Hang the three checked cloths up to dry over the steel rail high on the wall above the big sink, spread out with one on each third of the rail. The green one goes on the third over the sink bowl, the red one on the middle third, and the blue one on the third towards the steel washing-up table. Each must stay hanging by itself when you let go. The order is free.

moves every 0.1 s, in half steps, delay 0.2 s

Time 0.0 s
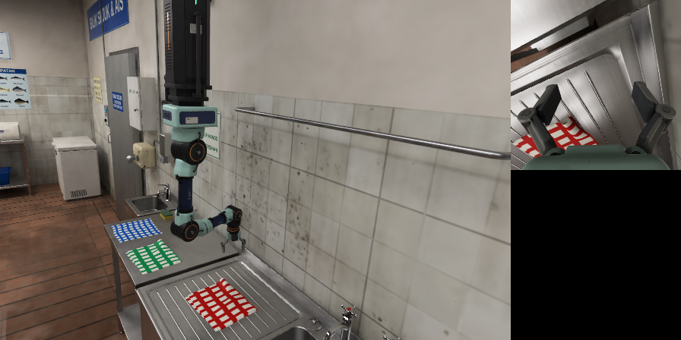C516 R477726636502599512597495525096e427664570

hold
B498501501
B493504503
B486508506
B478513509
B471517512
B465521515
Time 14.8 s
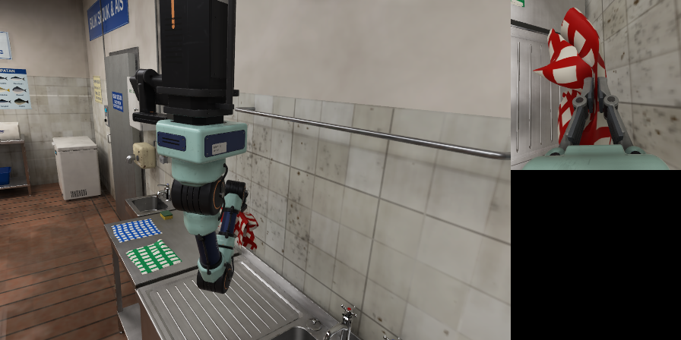C516 R483639567499566575567444549005e471660474

R435570452488498517500
R433574450485498517500
R433574450485498517500
R436572450487496518500
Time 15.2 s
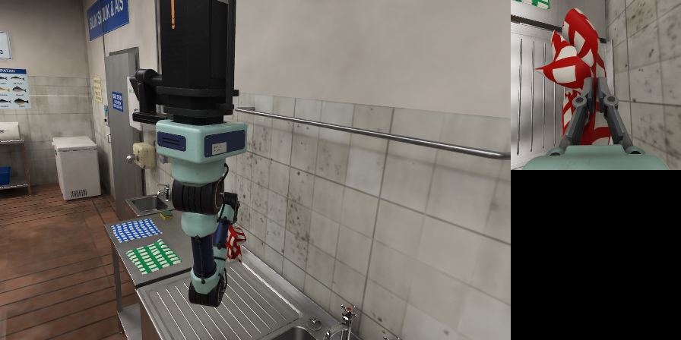C516 R472651559493570571571454553005e468663463

R433574448487496518500
R433572450487498518500
R433574450485498519500
R433574450485496519500
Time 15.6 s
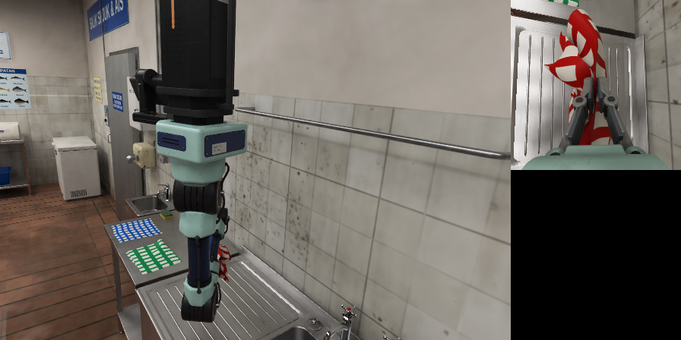C516 R457669547482576563576470558005e466664444

R433572450487496518500
R435572452487498518500
R447580459485498519500
R463588469484498524500
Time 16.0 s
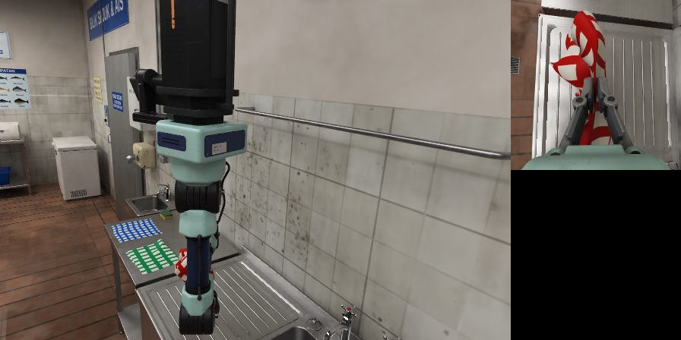C516 R442684537471578555578485561005e468663432

R503582500485498522500
R542572529487498518500
R570558553490500515500
R578552558490500512500
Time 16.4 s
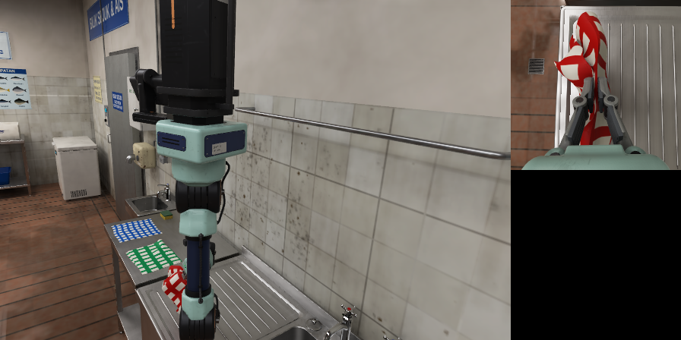C516 R438701534459579546577503563005e466663432

R577546557493500507500
R577546557494500503500
R575548553499502499500
R571550551502502496500
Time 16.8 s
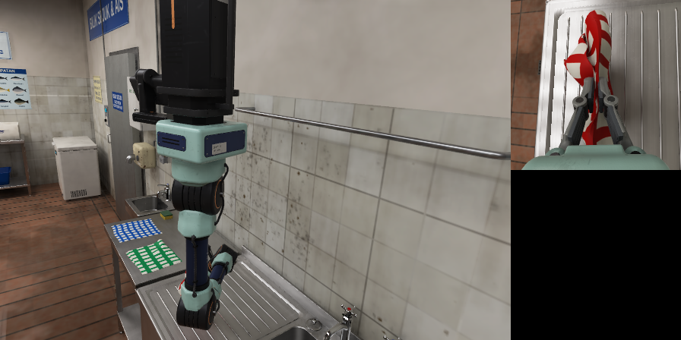C516 R454712546452577541576514563005e466664449

R571552551504502493500
R571552551506500489500
R571552551507500487500
R568552551507502487500
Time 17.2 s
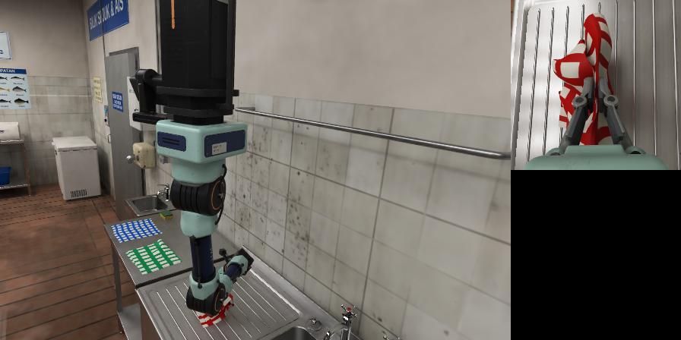C516 R469723556453577543577511563005e471663462

R565554548506502489500
R560554542506500489500
R536552526503500492500
R513548507502502493500
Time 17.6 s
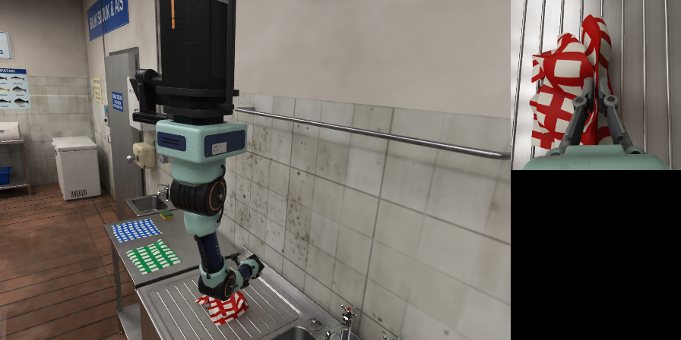C516 R483734566458578547577503563005e479658477

R493540496
R492528494
R494514497
hold
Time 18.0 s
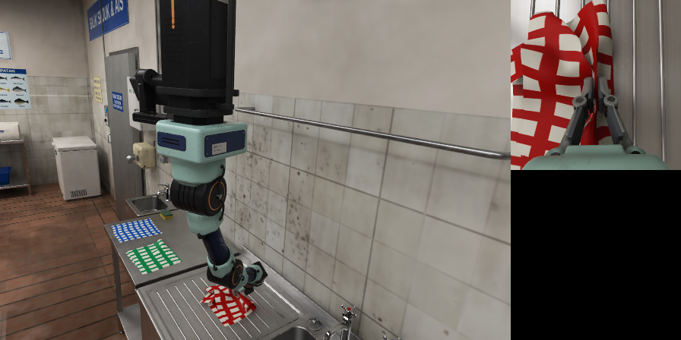C516 R485743568461579548578500563005e481656481

hold
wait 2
R499508499499500501540
R499512499499500501540
R499510499499498499540
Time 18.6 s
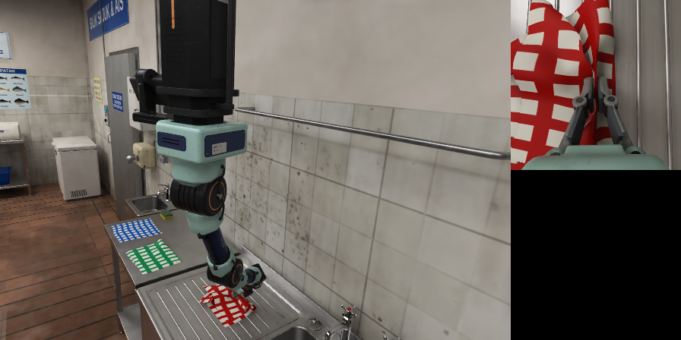C516 R485744568462579548578499563005e481656482

R499510496499498499538
R499510496497500500500
hold
hold
